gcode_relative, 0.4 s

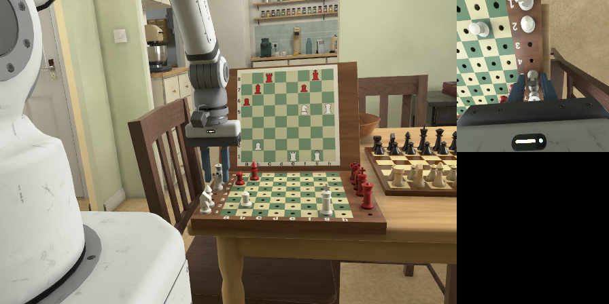R 627 -45 804, -1 0 -100, 0 100 0, 29. Base. Camera -126 -217 1075, 95 18 -27, 17 -98 -7

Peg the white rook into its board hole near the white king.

G91 G1 X0.2 Y0.0 Z-0.6 A0.0 B0.0 C0.0 S0.0
